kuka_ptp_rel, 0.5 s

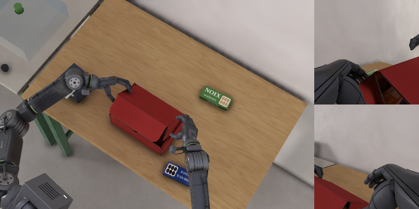R joints 69 52 -52 98 86 -48 37, 604 -147 230, 10 67 -74, 95 16 27, 53, tips 13 6 105, 18 72 106, 3 72 105, -11 73 102, -23 73 92. L joints 56 39 -43 83 101 -48 7, 625 109 158, -6 -77 -64, -90 32 -31, 56, tips 13 -5 104, 17 -73 105, 3 -74 105, -10 -75 102, -23 -75 92. Torso joints 636. Base. Camera -5 -433 1905, 35 21 -91, 55 -84 1

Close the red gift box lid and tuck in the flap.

R: PTP_REL {A1 6.38, A2 -15.43, A3 -7.49, A4 6.66, A5 -27.71, A6 -16.09, A7 28.44}
R: GRIP(55.0)
L: PTP_REL {A1 -0.05, A2 -0.02, A3 -0.02, A4 0.00, A5 -0.02, A6 0.05, A7 -0.04}
L: GRIP(52.5)
L: SET_thumb({thumb_x 0.4, thumb_y -1.1, thumb_z -0.1})
L: SET_middle({middle_x -0.3, middle_y 1.4, middle_z 0.6})
L: SET_ring({ring_x -0.5, ring_y 1.0, ring_z -0.1})
